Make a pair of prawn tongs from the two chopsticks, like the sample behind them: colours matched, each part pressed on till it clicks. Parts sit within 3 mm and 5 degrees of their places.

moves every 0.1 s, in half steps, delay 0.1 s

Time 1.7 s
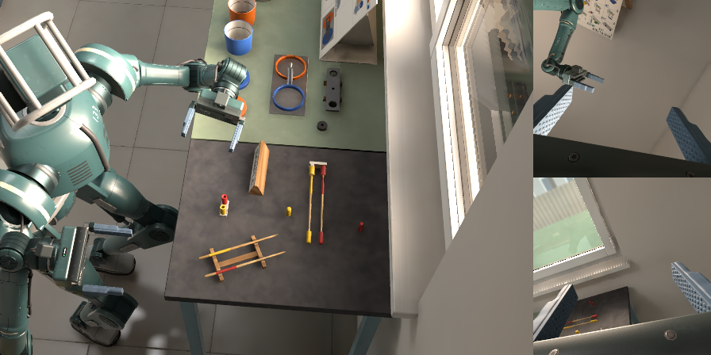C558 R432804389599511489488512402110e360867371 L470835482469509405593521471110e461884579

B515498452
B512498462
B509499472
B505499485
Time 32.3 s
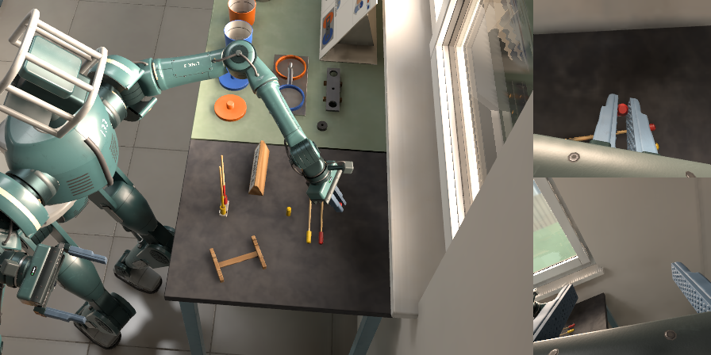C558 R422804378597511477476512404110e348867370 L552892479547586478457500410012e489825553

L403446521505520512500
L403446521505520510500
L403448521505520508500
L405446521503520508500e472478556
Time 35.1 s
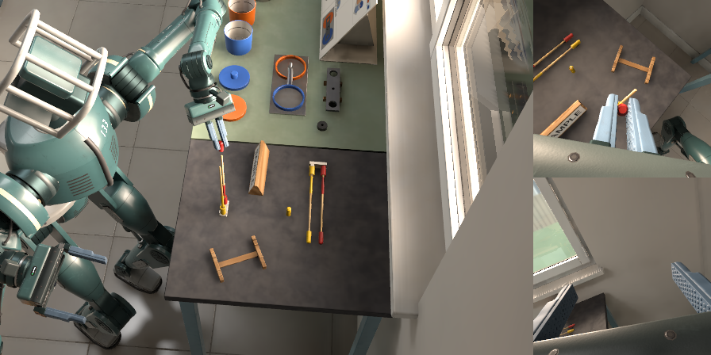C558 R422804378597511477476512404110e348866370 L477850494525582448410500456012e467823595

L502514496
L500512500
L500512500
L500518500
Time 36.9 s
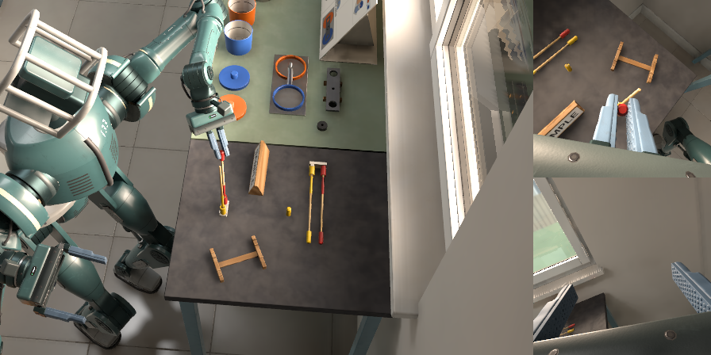C558 R422804378597511477476512404110e348866370 L478856493525582448410500456012e467825595

hold
hold
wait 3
L500504500
L500506500500500500512
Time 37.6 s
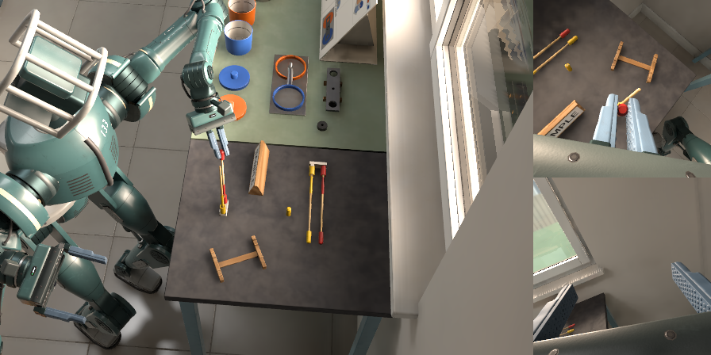C558 R422804378597511477476512404110e348866370 L478856493525582449410500456012e467825595

hold
hold
hold
hold
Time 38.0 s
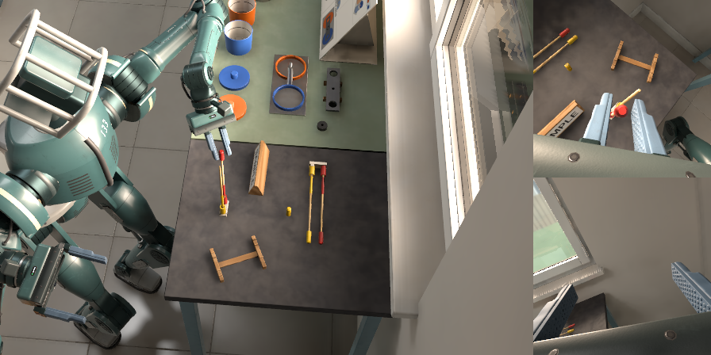C558 R422804378597511477476512404110e348866370 L478857493525582449410500456024e467826595

hold
L493476515
L490454529500498502508
L512450527502492504500
L541464513506482506500e503472490
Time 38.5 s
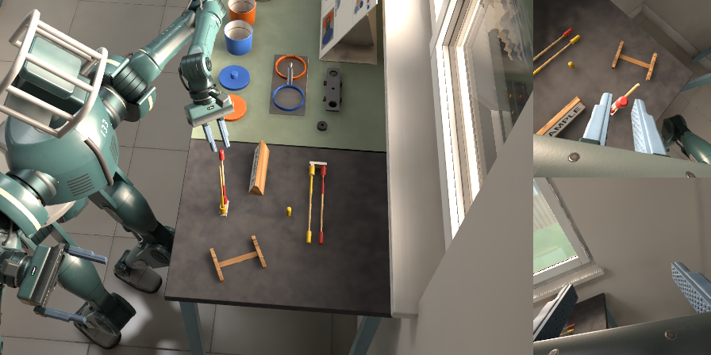C558 R422803378597511477476512404110e348866370 L478849498525583450411499454032e465826597

L572486494511474507500e518458471
L589504483511470507500e527456454
L597514479511468509500e530458448
L598516476511466509500
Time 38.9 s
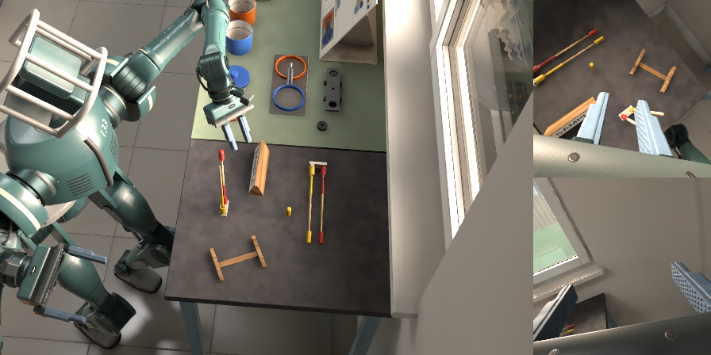C558 R422804378597511477476512404110e348867370 L495849495529588462423498437032e470817589

L596526477511468507500
L594542477511470507500
L581562480506476506500
L565580485504482502500e523506462
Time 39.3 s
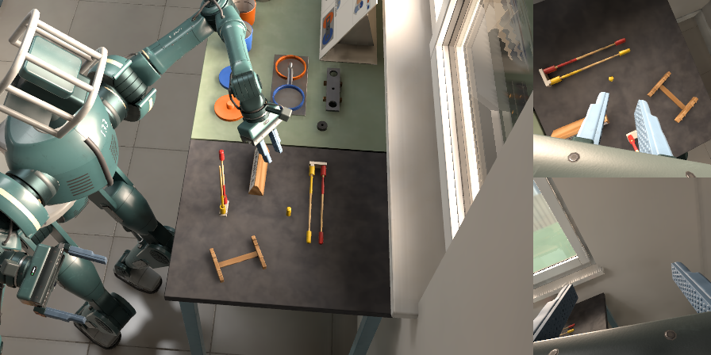C558 R422804378597511477475512404110e348866370 L514857490530592475438499422032e477813576

L545594490502490498500
L529600492500496496500
L516606495496500494500
L506606498496504494500
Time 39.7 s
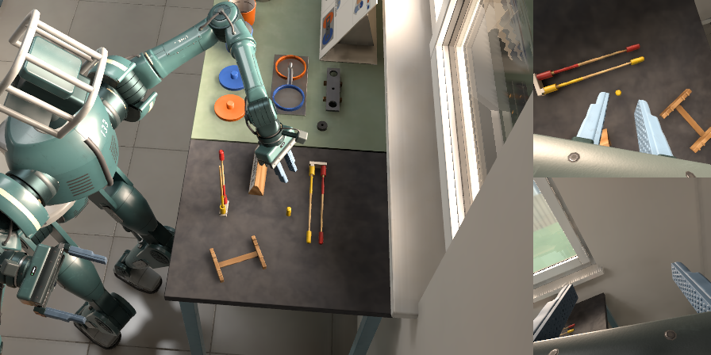C558 R422804378597511477476512404110e348866370 L521878489533591477442500419032e481818573

L496606500496508494500e508534505
L492600501496510494500e509544507
L490588501496510494500e507548510
L492570501496508494500
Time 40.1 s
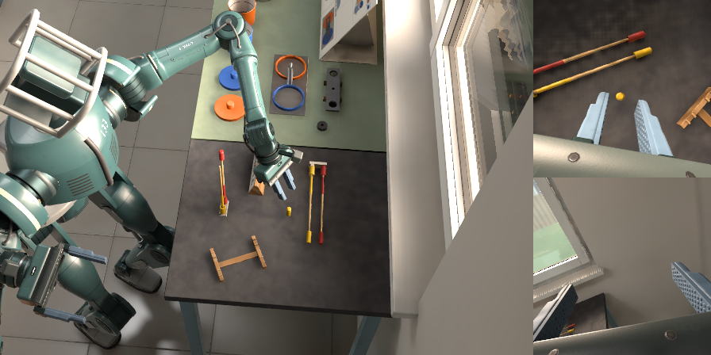C558 R422804378597511477476512404110e348867370 L520899489535589472437500423032e483828574

L496538500
hold
hold
hold
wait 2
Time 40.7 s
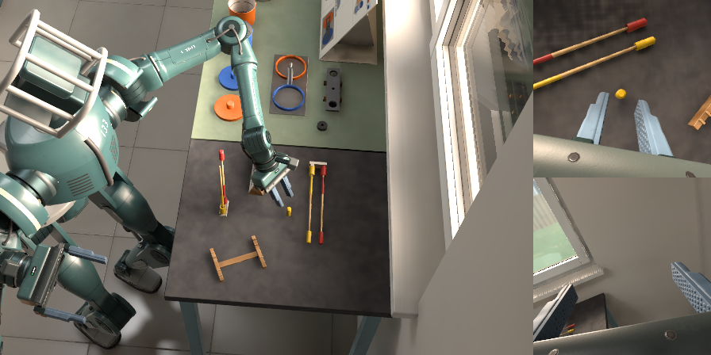C558 R422804378597511477476512404110e348866370 L519903489536588470435500424032e483830574

hold
L506518498
L512536493
L513544491
L515538489
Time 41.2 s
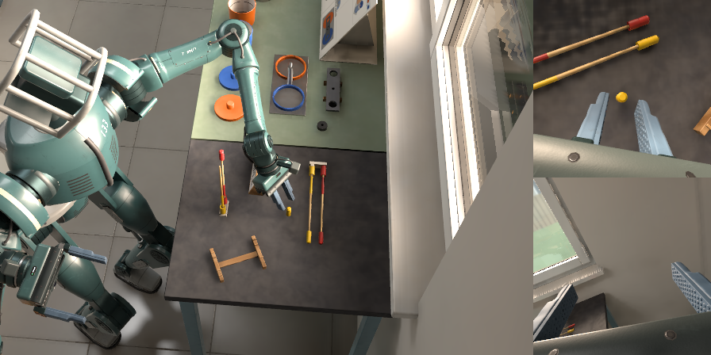C558 R422804378597511477476512404110e348866370 L521909488536588470435500424032e485832572

L511532491
L509524491
hold
hold
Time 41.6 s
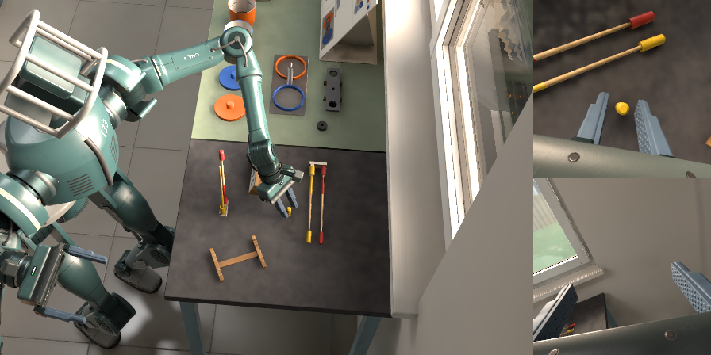C558 R422804378597511477476512404110e348866370 L523914486536588470435500424032e486834568

hold
L500500500500500500468
hold
hold
hold
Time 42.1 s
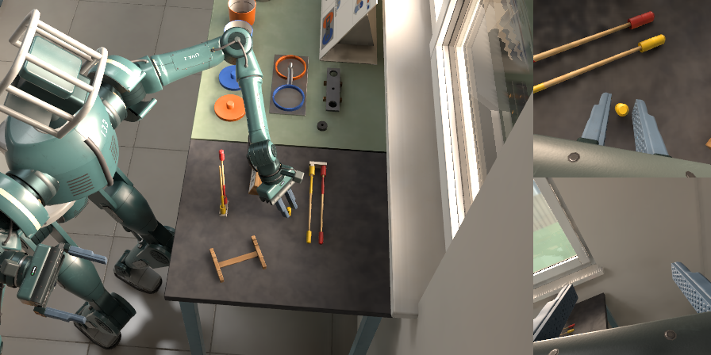C558 R422804378597511477476512404110e348866370 L523914486536588470435500424017e486834568

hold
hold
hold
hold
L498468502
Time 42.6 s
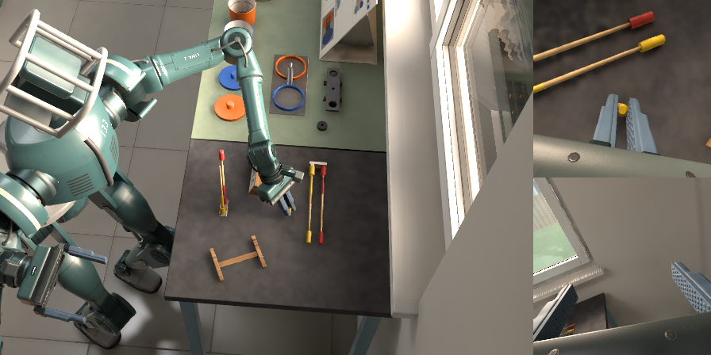C558 R422804378597511477476512404110e348866370 L523914486536588470435500424011e486834568

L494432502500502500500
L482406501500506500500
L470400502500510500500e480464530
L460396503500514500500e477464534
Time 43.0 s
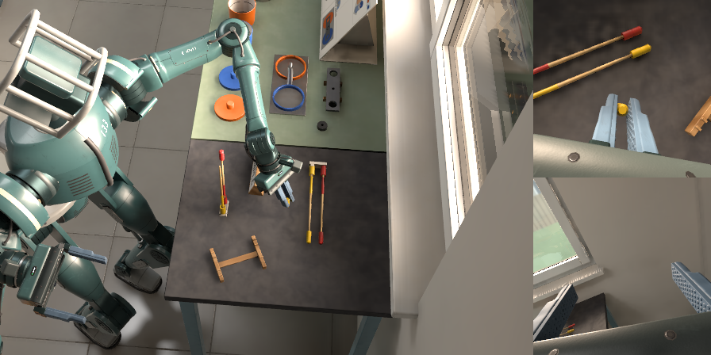C558 R422804378597511477476512404110e348866370 L520897486535588468432500426012e483828574

L456396505500516500500e476468532
L456398505500518502500
L456398505500518502500
L452398506502518500500
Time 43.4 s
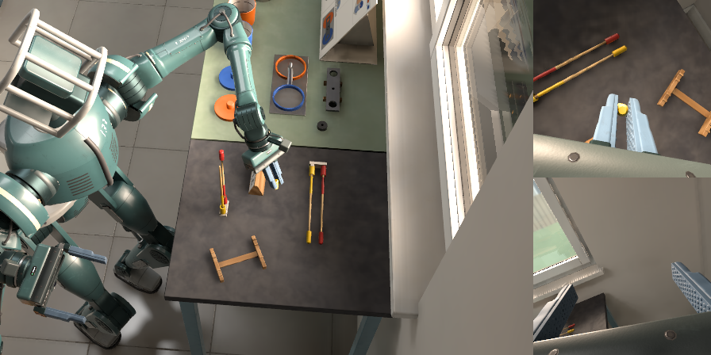C558 R422804378597511477476512404110e348867370 L510875488530588464424500435011e478822581

L448402504502518500500
L442406504500522500500
L434412507500524500500e481478515
L422428508500528500500e479480518
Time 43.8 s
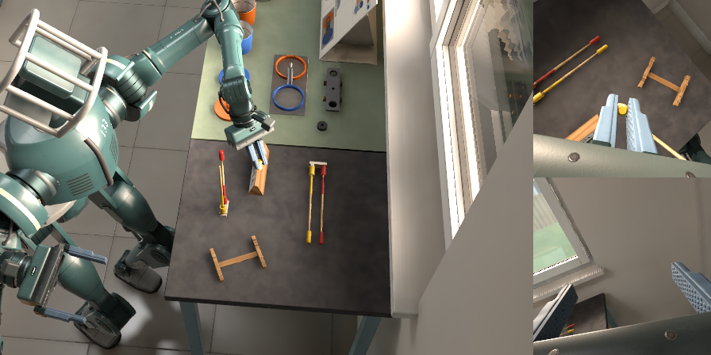C558 R422804378597511477476512404110e348867370 L498855489525588460415501448011e474818584

L410444509500534502500
L404470507500536502500
L412492501500534502500
L442510480500524500500
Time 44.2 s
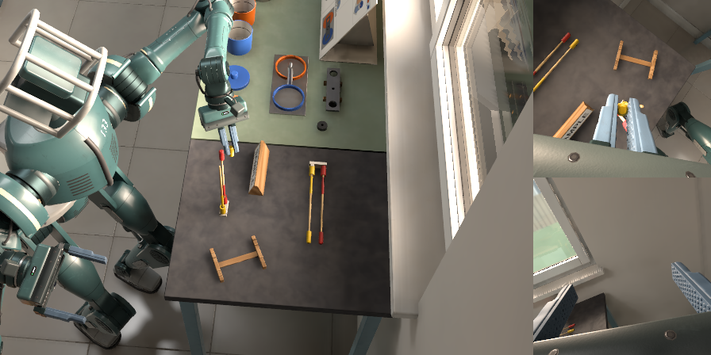C558 R422804378597511477476512404110e348866370 L479847490514588455405500470011e471817587

L477520464500514500500
L498518470
hold
hold
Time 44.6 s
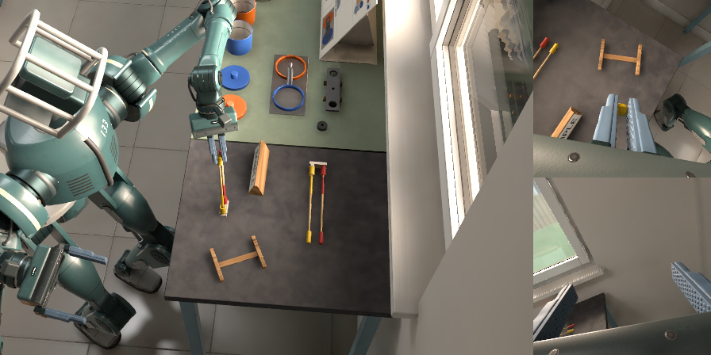C558 R422804378597511477475512404110e348866370 L476850485511588455403500476011e473816584

hold
hold
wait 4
L500506500
L498512498500500502500
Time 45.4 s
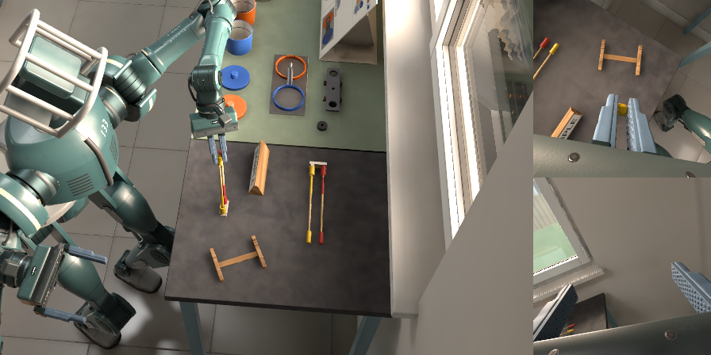C558 R422804378597511477476512404110e348866370 L476850485512588454403500476011e473816584

L498514498
L500512500
L500512502
L500512500
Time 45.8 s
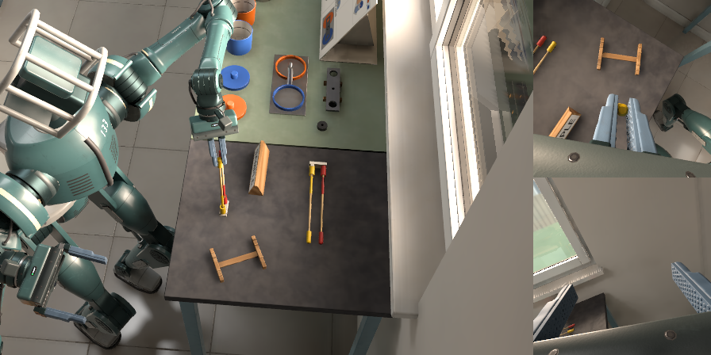C558 R422804378597511477476512404110e348866370 L476853485511588454403499476011e474817584

L500518500e498500502
L500524500
L500528502
L500528502
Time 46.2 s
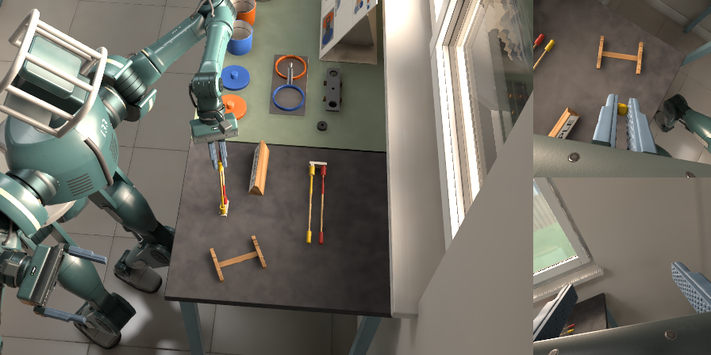C558 R422804378597511477476512404110e348866370 L476857485511588454403500476011e474818585

L500522502
L498520502
hold
hold
hold
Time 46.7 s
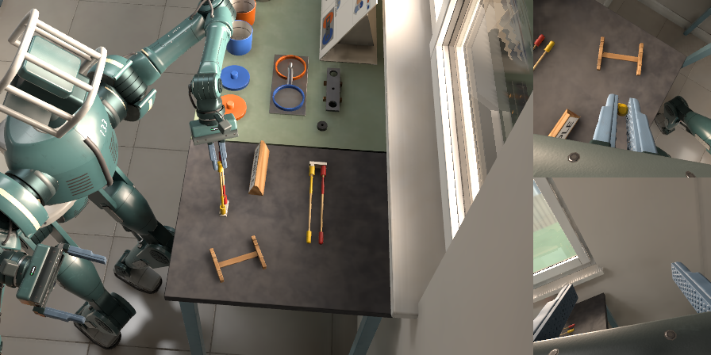C558 R422804378597511477476512404110e348867370 L476857485512587453403500476011e473819585

hold
hold
L500508500
L500498500
L500496500
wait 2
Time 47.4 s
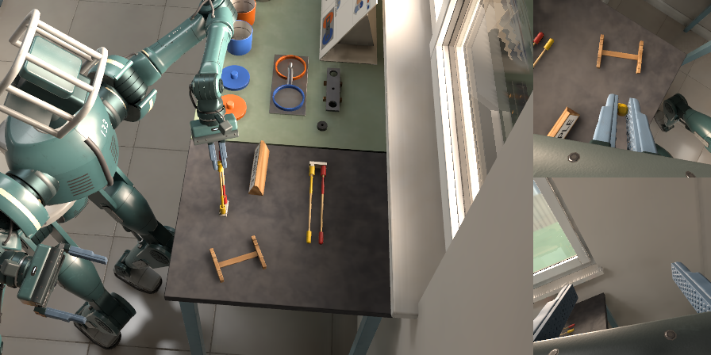C558 R422804378597511477476512404110e348866370 L476857485511588454403499476011e474818585

hold
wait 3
L500502500
L500504500500500500512
L500504500
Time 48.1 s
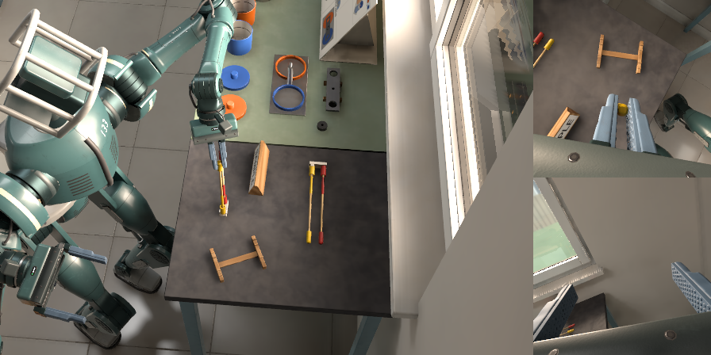C558 R422804378597511477476512404110e348866370 L476857485511588454403499476012e474818585

hold
hold
hold
hold
L497476512
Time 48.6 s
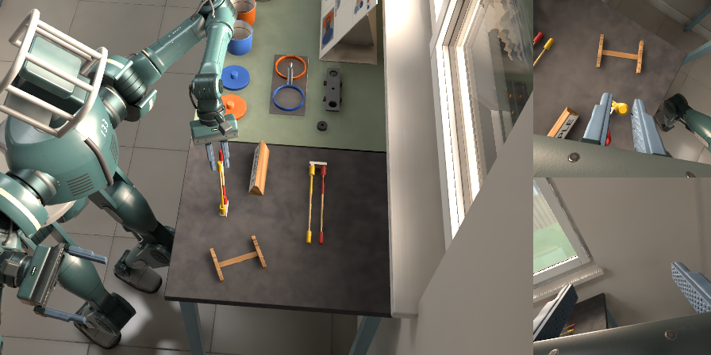C558 R422804378597511477476512404110e348866370 L476857485511588454403499476023e474818585

L494450525502500500540
L489430519506504500540e488472501
L486424505508508499540
L489432493508514505540
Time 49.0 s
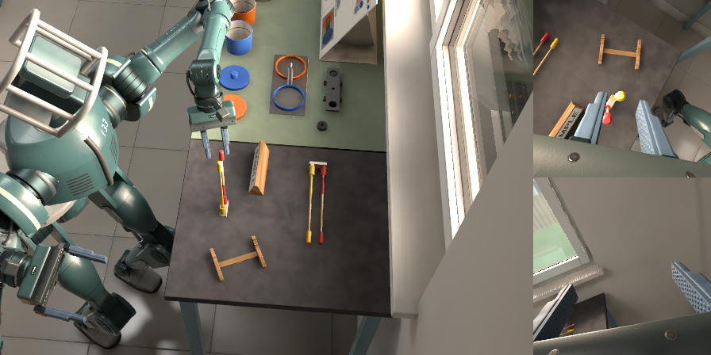C558 R422804378597511477476512404110e348866370 L474844489510590457402501479044e472813585

L493448490505520510540
L498474500499518512540
L501496514493512511540
L504510528491506509539e504554528
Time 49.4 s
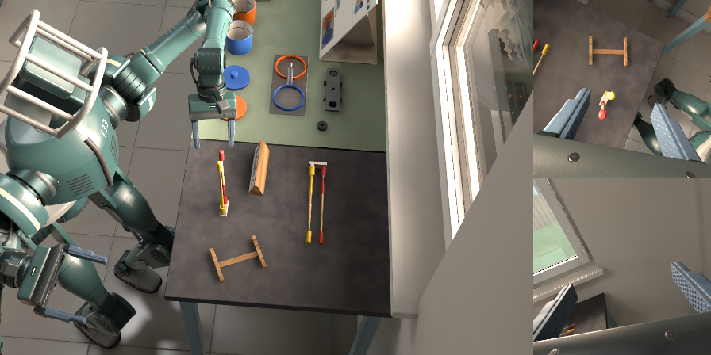C558 R422804378597511477476512404110e348866370 L474837489498590456401493490080e473813583

L505514536491504509500e512580525
L505516542492500507500e506580526
L505518544496496500500e492560531
L502518546500494496500e483544533
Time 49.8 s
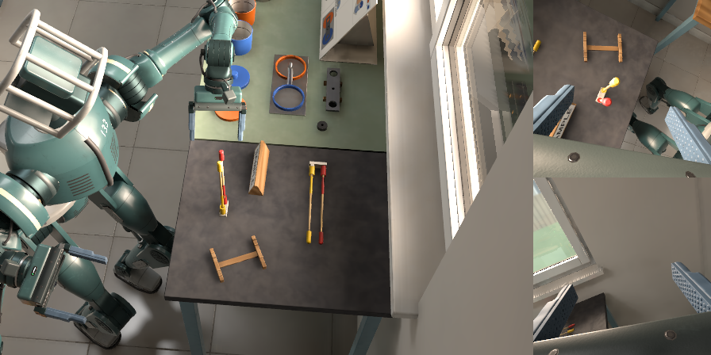C558 R422804378597511477476512404110e348866370 L475840497495587452401489491110e473828589

L501518544500494498500e480542532
L503516542500494498500e482542527
L503514534500494498500e484530521
L500510526502494496500e485520519
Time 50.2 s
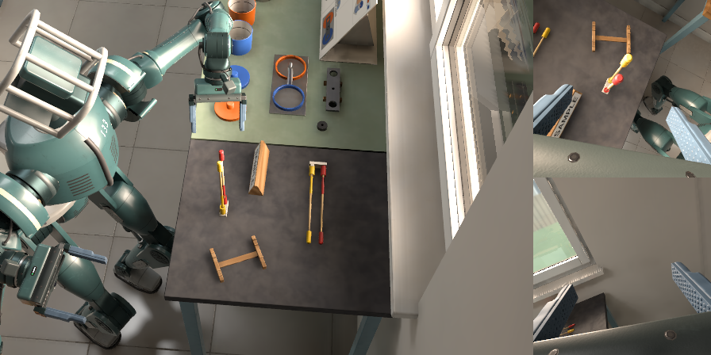C558 R422804378597511477476512404110e348866370 L475844506499587451401491487110e469836595

L500510522502496496500e489518515
L500510522502496498500e489518513
Re500500500 L500510522500496498500e489520511
Re498500500 L500508522500496498500e489520511
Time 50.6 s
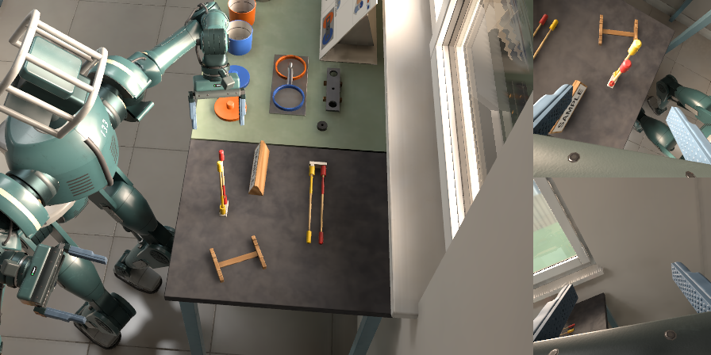C558 R422804378597511477476512404110e348866370 L475846510502588452402494484110e466840598

Re496500500 L502510522502496498500e487520511
Re498500500 L502510524502496496500e489522509
Re500500500 L500510524502494496500e490528507
L500510526502494496500e492534503
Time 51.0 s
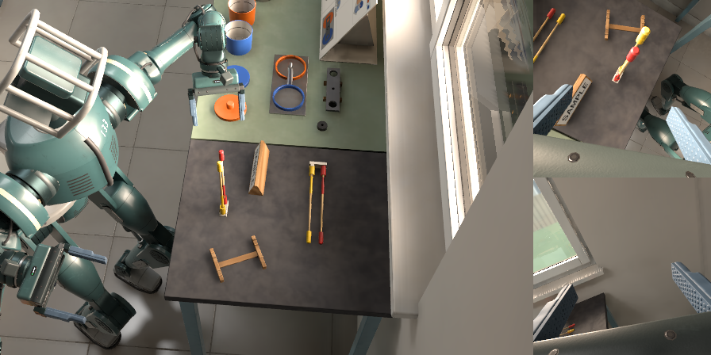C558 R422804378597511477476512404110e347866370 L475848515506588453402496480110e463845600

L500512528502494496500e501548492
L502512528502494496500e507556485
L501508518e507538487
L501502508e502512496
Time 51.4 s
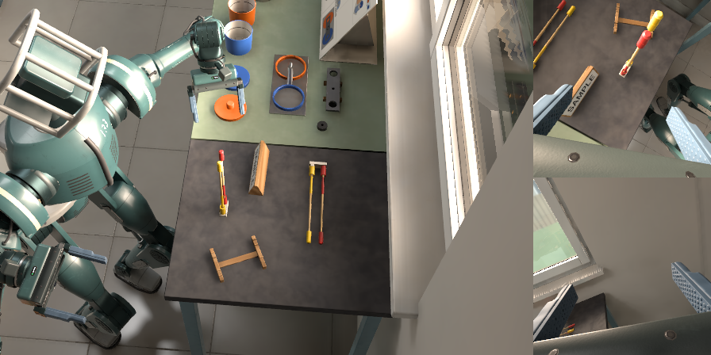C558 R422804378597511477476512404110e347866370 L475850520510588454403499476110e464855598

Le500500500
L500500500502498500500
hold
L500500500500500500500
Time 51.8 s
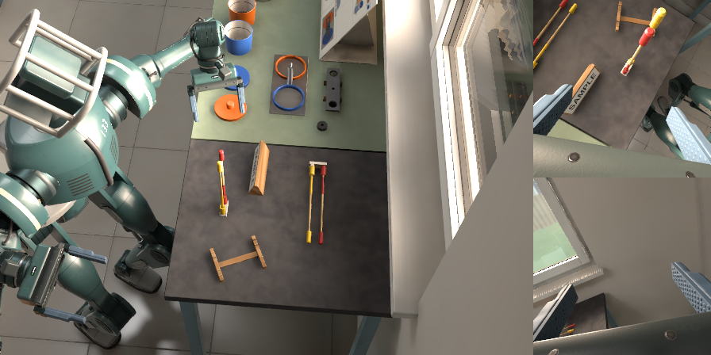C558 R422804378597511477476512404110e347866370 L475850521511589455403500476110e464854599

hold
hold
hold
hold
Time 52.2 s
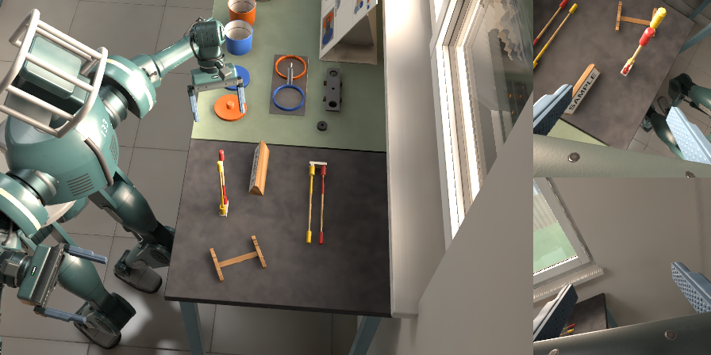C558 R422804378597511477476512404110e347866370 L475850521511588455403499476110e464854598

hold
hold
hold
hold
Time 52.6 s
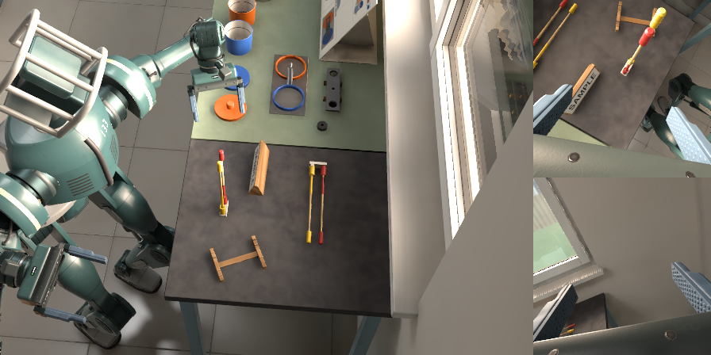C558 R422804378597511477476512404110e347866370 L475850521511588455403499476110e464854598

hold
hold
hold
hold
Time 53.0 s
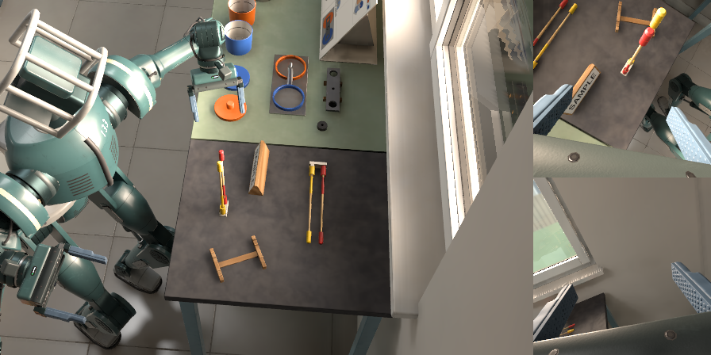C558 R422804378597511477476512404110e347866370 L475850521511588455403499476110e464854598

done
